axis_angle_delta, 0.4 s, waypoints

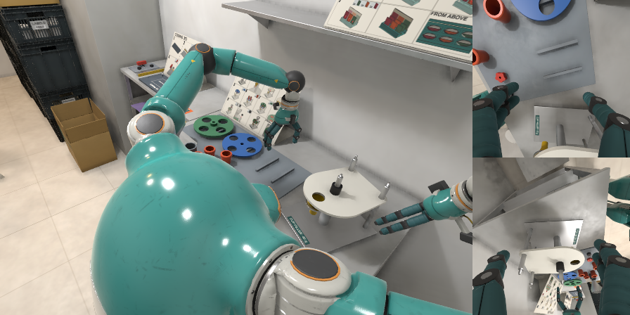R 427 -256 251, 13 41 -90, -95 32 1, 126, tips 0 -75 146, 12 74 147, -12 74 147. L 494 203 191, -2 0 -100, 95 -30 -2, 100, tips 0 59 146, 12 -58 147, -12 -58 147. Base. Camera -175 -291 748, 53 58 -62, 76 -64 4

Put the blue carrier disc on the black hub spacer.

right thumb: 0.0 0.0 0.0; index: 0.0 -0.1 0.0; middle: 0.0 0.0 0.0
left position: 1.6 14.2 -3.7; rotation: 0.04 -0.03 1.00 10.5; gripper: 10.1; thumb: 0.0 0.0 0.0; index: 0.0 0.0 0.0; middle: 0.0 0.0 0.1
base: 0.0 0.0 0.0
